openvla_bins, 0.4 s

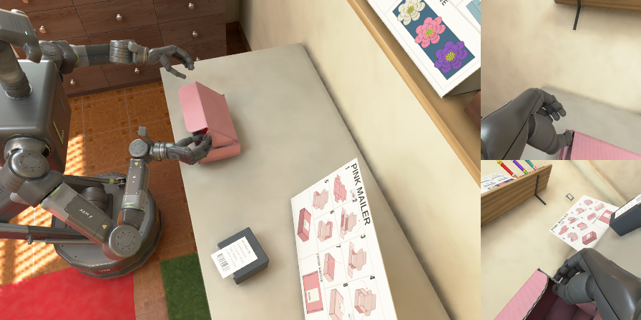R -112 -72 1151, 80 -51 32, 60 60 -53, 1, tips 15 39 125, 21 56 125, 4 54 125, -13 51 122, -27 51 109. L -187 -311 1205, 71 63 30, -61 77 -19, 28, tips 15 -25 124, 21 -68 125, 4 -69 125, -13 -69 122, -27 -71 109. Base. Camera 1878, 1 -53 -85

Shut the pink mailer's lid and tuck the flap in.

128 128 128 128 128 128 1 128 128 128 128 128 128 128 128 128 128 128 128 128 128 128 144 132 102 158 106 173 87 128 131 128 128 125 127 128 125 128 128 125 128 128 125 128 128 128 128
